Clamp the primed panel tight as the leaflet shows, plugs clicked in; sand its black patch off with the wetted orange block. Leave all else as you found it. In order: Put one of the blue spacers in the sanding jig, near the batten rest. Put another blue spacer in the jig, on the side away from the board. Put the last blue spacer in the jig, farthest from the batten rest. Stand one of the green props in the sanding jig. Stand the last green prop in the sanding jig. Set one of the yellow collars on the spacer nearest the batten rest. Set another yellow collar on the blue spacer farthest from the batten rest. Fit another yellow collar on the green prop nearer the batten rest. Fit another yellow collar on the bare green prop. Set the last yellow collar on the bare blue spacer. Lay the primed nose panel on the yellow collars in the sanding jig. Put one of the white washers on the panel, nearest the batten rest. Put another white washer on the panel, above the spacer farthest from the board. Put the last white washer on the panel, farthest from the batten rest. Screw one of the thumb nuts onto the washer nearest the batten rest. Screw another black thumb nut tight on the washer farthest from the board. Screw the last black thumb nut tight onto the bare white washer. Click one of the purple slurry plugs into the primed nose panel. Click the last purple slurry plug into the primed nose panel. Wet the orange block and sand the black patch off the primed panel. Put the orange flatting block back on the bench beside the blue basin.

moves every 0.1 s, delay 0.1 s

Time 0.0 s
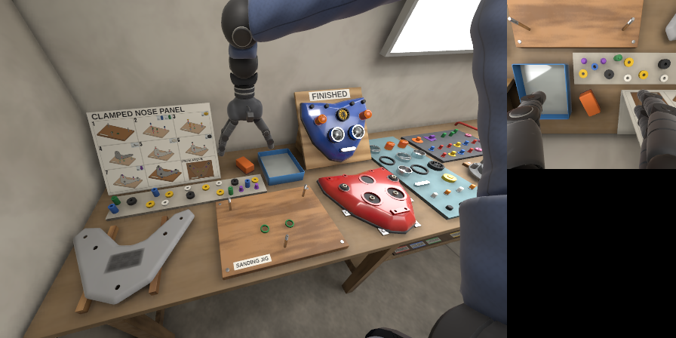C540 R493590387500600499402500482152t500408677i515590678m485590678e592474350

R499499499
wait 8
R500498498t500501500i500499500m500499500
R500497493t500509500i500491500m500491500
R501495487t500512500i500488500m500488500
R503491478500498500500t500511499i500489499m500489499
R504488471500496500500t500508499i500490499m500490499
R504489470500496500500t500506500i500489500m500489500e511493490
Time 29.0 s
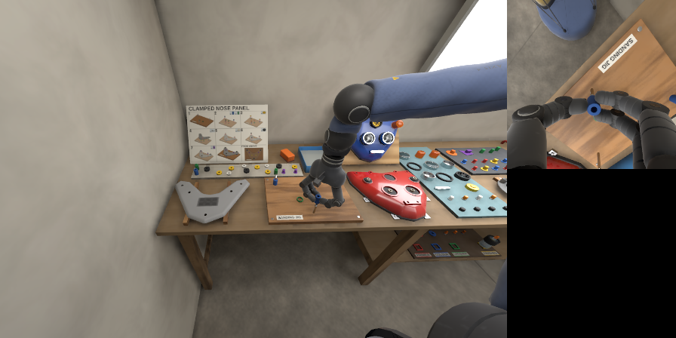C540 R559629358500600500430500572008t500484658i515514659m485514660e658514329

hold
R499499499
R499501499
R499502499
R500503499
R500504499
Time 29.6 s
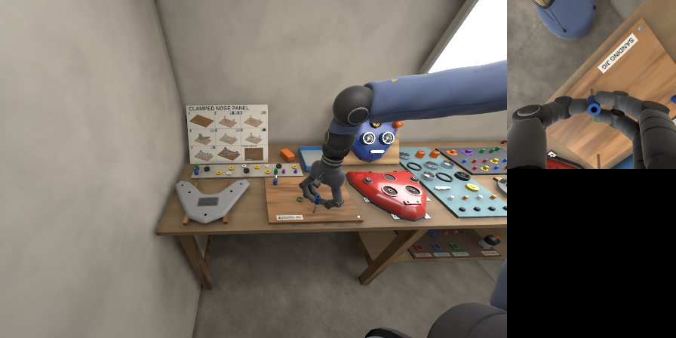C540 R558630358500600500430500572008t500484658i515514659m485514660e658514330

R499505498
R499504499
hold
hold
R499500498
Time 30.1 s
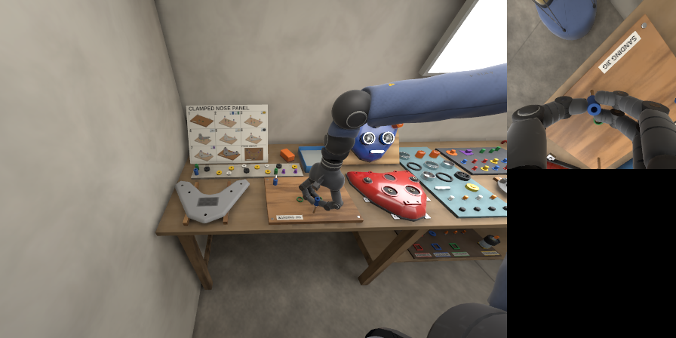C540 R559632358500600500430500572008t500484658i515514659m485514660e658516330

R499504498t500501500i500497499m500497498
R499510499
R499516499
R499520499e500510504
R499518499
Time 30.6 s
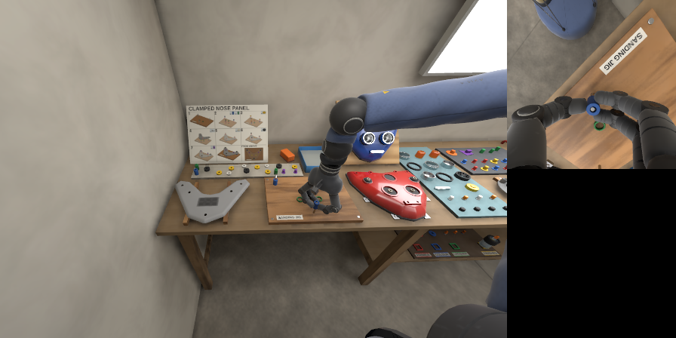C540 R559638358500600499430500572008t500483658i515513659m485513659e657518332

R499514499
R499509499
R499506499
hold
hold
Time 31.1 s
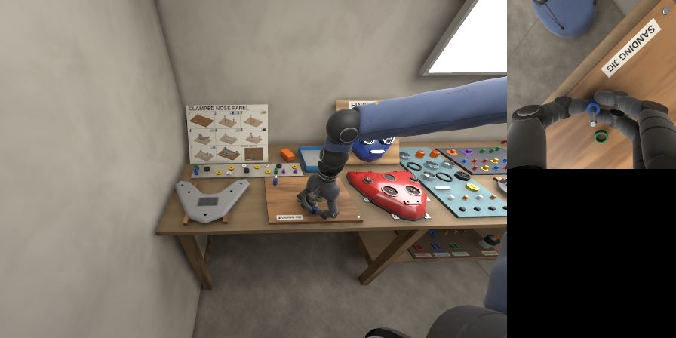C540 R559645358500600500430500572008t500483658i515513659m485513659e656521334

R499499499
hold
Ri500499499m500499499
R499498499t500501500i500499500m500499500
Rt500499500i500501500m500501500
R499497499t500498500i500502500m500502500
R499496499t500496500i500504500m500504500
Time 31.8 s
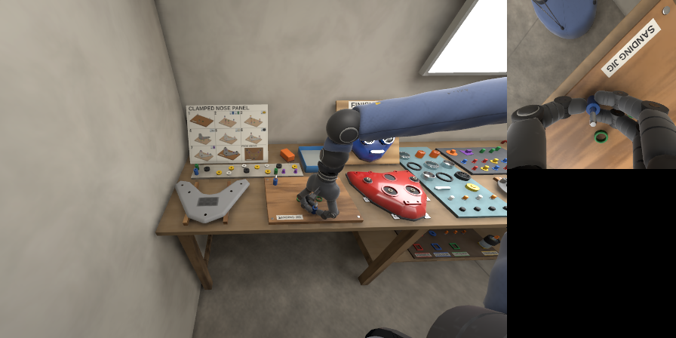C540 R559645358500600500430500572009t500482659i515514659m485514659e656521334

R499495499t500495500i500505500m500505500
R499492499t500495500i500507500m500506500
R499484498500499500500m500505501
R497476499e502489493
R487470504500498500500i500501501e493482500
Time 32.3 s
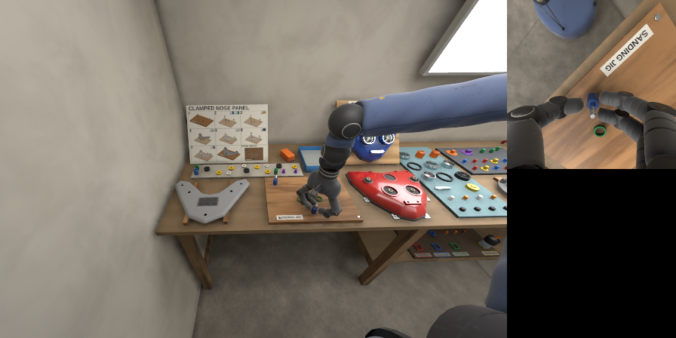C540 R558640358499600500430500571023t500476659i515522659m485521660e657520333

R475471510500496500500m500501500e481479511
R463482516500494499500
R453493522500494500500t500504498
R449500523500493500500e455490535
R450501522500492500500e454493533
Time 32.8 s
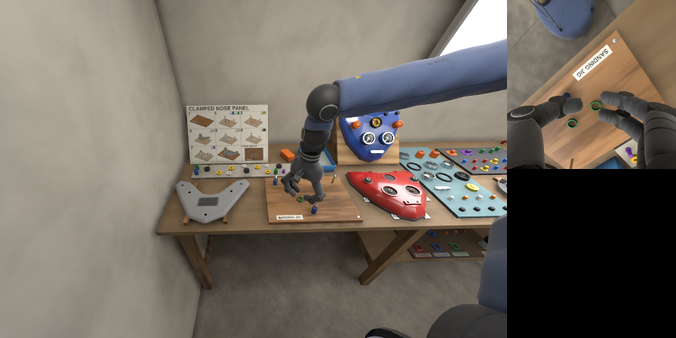C540 R544631365500600500425500566025t500475659i515522660m485522660e643510342

R451500521501491500500e455494530
R450500520501491501500e455496527
R450500521501490501500e455498525
R450500522501490501500e455500523
R451500521500490501500e455500520
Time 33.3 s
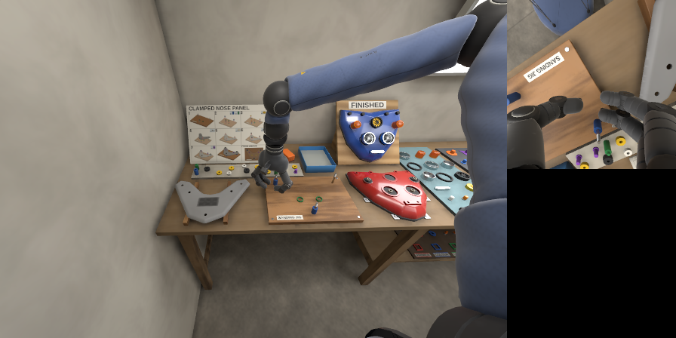C540 R515632378500600500414501551024t500476659i515522660m485522660e615505358

R451500521500489501500e454500518
R451500521501489500500
R450499521501490500500
R450499522501490501500
R451500522501490501500e454503511
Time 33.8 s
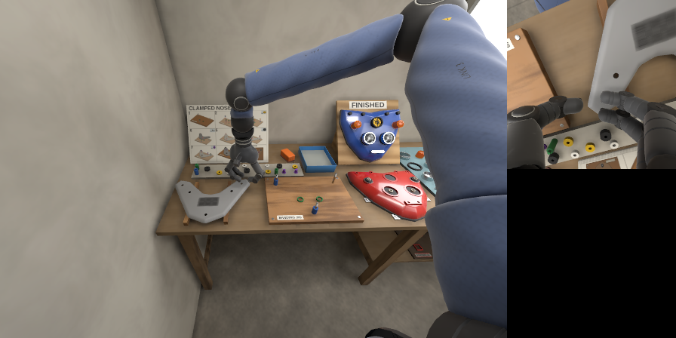C540 R488632389501600499406501533024t500476659i515522660m485522660e588504368

R452501521501490501500e452502509
R450500521501490501500e451503507
R451499521501491500500
R451499522501492500500
R450500522501492501500
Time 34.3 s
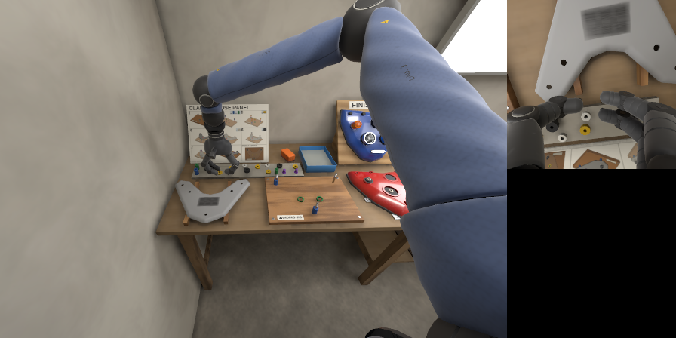C540 R461632401501600499401501515024t500476659i515522660m485522660e561505372

R452501521501493501500e450508501
R455500520502494500500e450506498
R458499518502495500500e454508497
R466500515501496501500e462510497
R473500511
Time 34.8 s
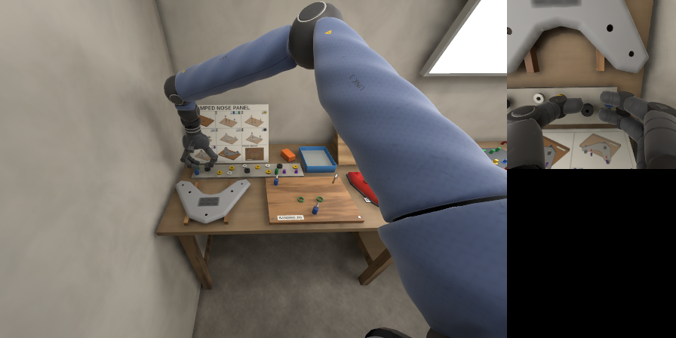C540 R437633412500600499400500503024t500476659i515522660m485522660e534508371

R482501508501499501500
R488502504
R494501502
hold
hold
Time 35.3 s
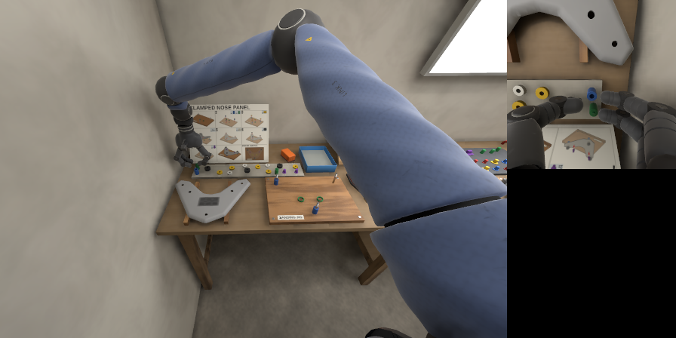C540 R430634416500600500400500502024t500476659i515522660m485522660e525511370

hold
hold
R500503498
R500508499
R501515499
R501519499
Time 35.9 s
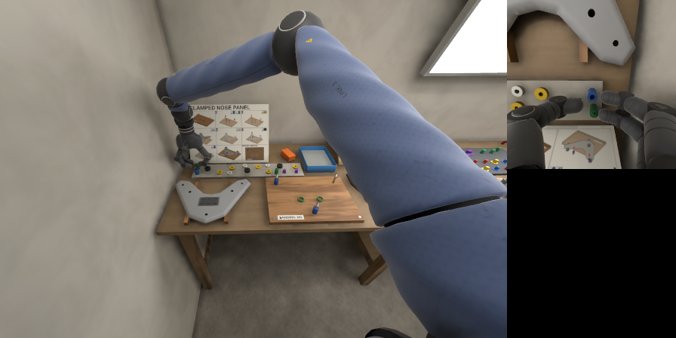C540 R430636416499600500400499502024t500476659i515522660m485522660e525512370

R500519499
R500515499
R500509498
R500505498
R499502499
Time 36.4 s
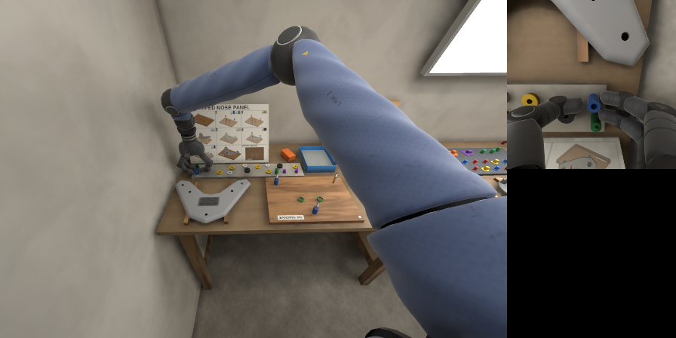C540 R431645416499600500400499502024t500476659i515522660m485522660e525518372

hold
hold
hold
Rt500505500i500495500m500495500
hold
Ri500495500m500495500
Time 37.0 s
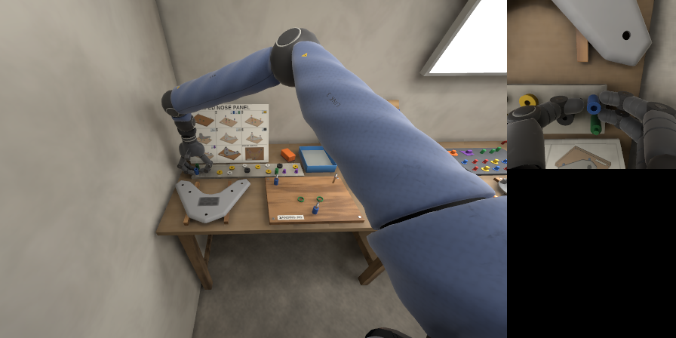C540 R430646416499600500400499502022t500477659i515521660m485521660e525519372

Rt500503500i500495500m500495500
Rt500503500i500495500m500495500
Rt500503500i500495500m500495500
Rt500499500i500499500m500495500
Ri500500499m500495500
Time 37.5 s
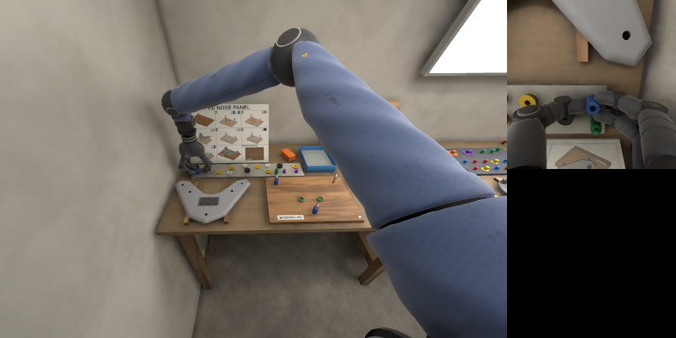C540 R430646416499600500400499502009t500482659i515514661m485513660e525519372

Rt500501499i500498499m500500499
Rt500504498i500496498m500500499
R500498499i500497499m500501499
R500496499t500503499m500499499
R499492499
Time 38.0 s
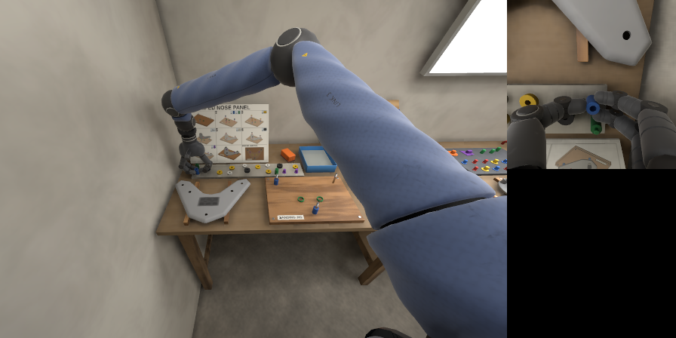C540 R431646416499600500400499502008t500482658i515513660m485512660e525519372

R499488498e494493497
R506486497e502490498
R518485496500499499500
R532485496
R544487495500499500500
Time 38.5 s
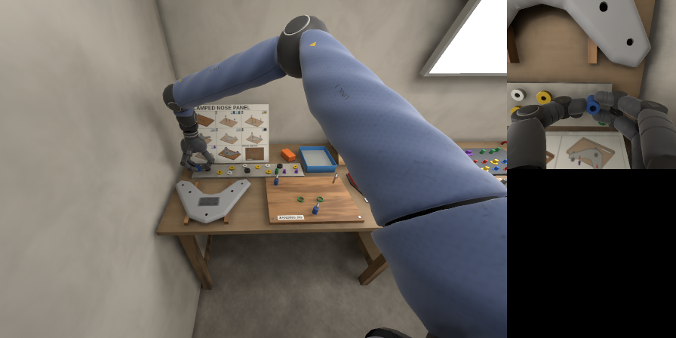C540 R434640415500600500400500501008t500483658i515513660m485512660e528513371

R550490494500498500500i500497498e548489503
R552490493499497500500m500498499e548488500
R552491492499497500500t500503499i500496498e547489498
R552491493500497499500e547491497
R551490493500496499500e545491495
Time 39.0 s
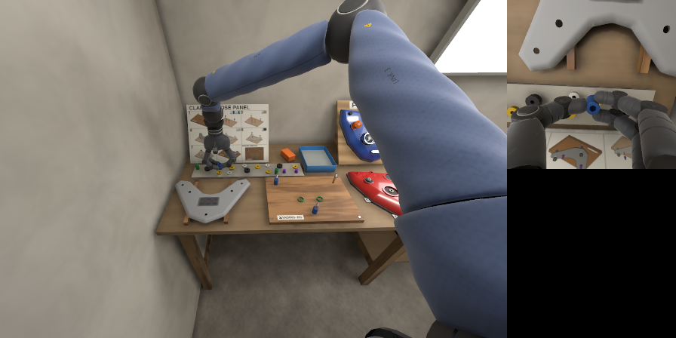C540 R463635412499600500400499497007t500483658i515513660m485512660e554506372

R551491493499496499500e545491493
R551491493499496500500e545493492
R551491494499496500500e545493490
R552491494500496499500e544493488
R552491493500496499500e543494487
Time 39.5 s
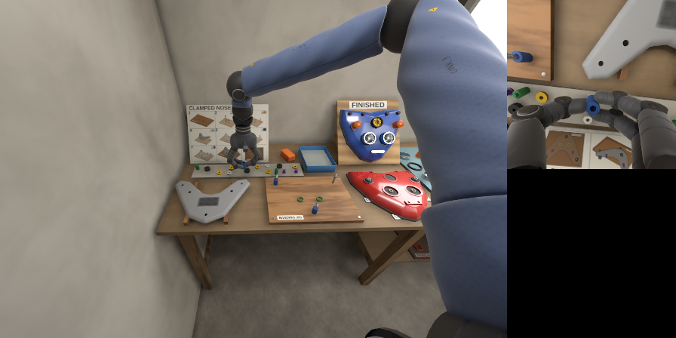C540 R491630410499600500401499489007t500483658i515513660m485512660e581500368

R551491493499496499500e545497486
R551491493499496499500e550510488
R551491493500496499500e551512486
R551491493500496499500e546505482
R551491493500495499500e542500479
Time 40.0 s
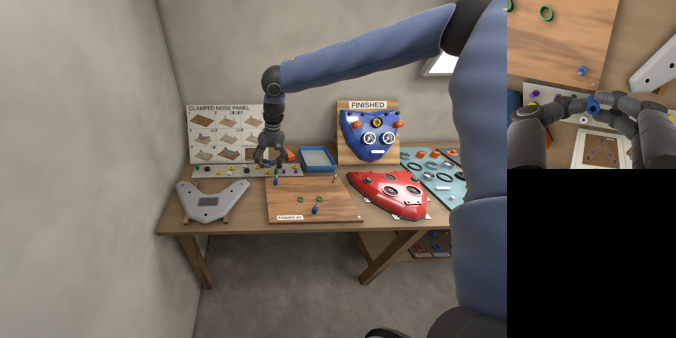C540 R520627407499600500402499481007t500483658i515513660m485512660e608500360

R551491493499495499500e541500477
R552490493499496499500e540501476
R551491493500496499500e539502475
R551491494500497499500e539503474
R551491493500497499500e538505473
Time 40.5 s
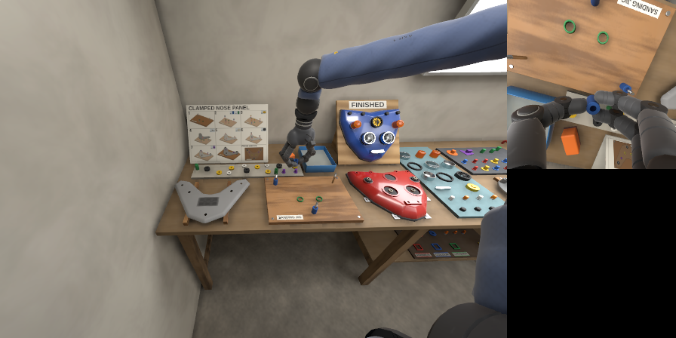C540 R548622404499600500404499473007t500483658i515513660m485512660e631500346

R551491493500497499500e536505472
R551491493500497499500e534506472
R550491493499497499500e532508473
R545492494e528508475
R539493495500498499500e522508479
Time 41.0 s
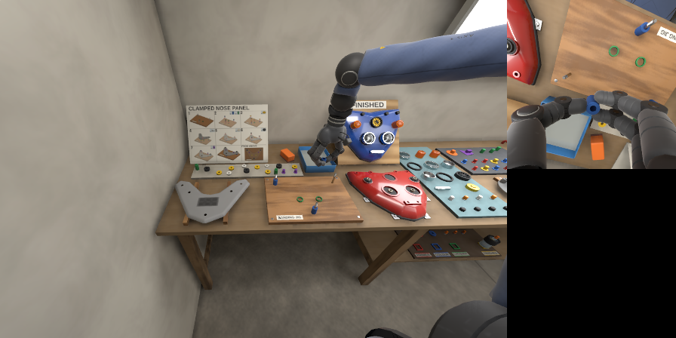C540 R573619402499600500405499468007t500483658i515513660m485512660e651503331

R532495495e518508483
R523497496
R514499498
R508500498
hold
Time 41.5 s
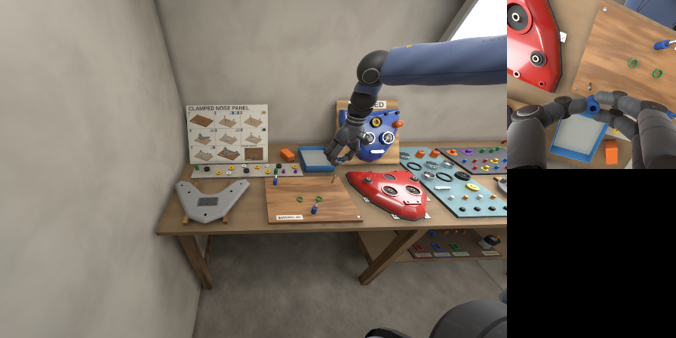C540 R589617400499600500406499466007t500483658i515513660m485512660e660506322

hold
hold
hold
hold
R499503499
R499508499
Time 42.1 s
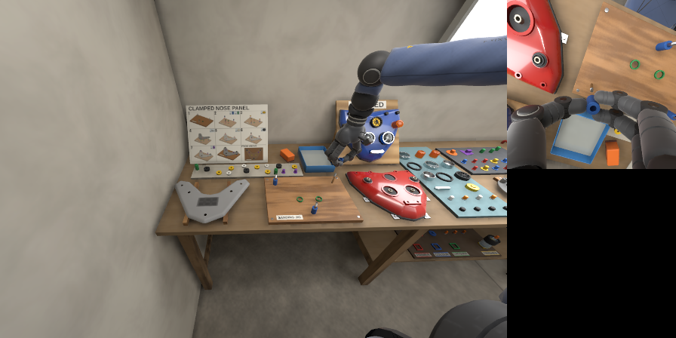C540 R590617400500600500406500466007t500483658i515513660m485512660e661507322

R499513499
R499517500
R499517499
R499514499e499505504
R499508499
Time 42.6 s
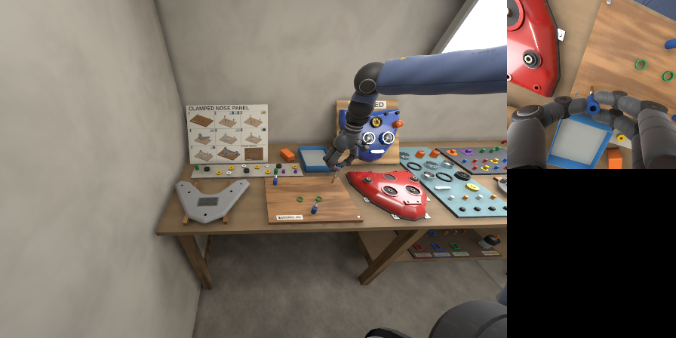C540 R590625400500600500406500466007t500483658i515513660m485512660e661510324

R499504499
Rt500502500i500495498
hold
R499499498
hold
